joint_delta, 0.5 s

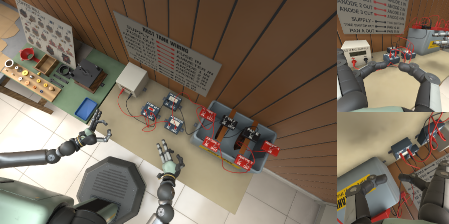R joints -40 14 36 123 -39 -23 -23, 393 -432 894, 80 1 -60, 31 84 43, 22, tips 0 -21 129, 23 100 131, 0 19 130, -23 103 129. L joints 6 34 -72 104 28 7 111, 431 -54 914, 70 -71 -1, -71 -70 -1, 23, tips 0 21 129, 23 -102 129, 0 -19 131, -23 -102 129. Torso joints 820. Base. Camera 313 -423 1969, 26 8 -96, 26 -96 -1

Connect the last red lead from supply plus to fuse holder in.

R500500500500500500500501t500500500i500503498m500500500r500500500 L495505500502502506499499t500500500i500500500m500500500r500500500 B500500500
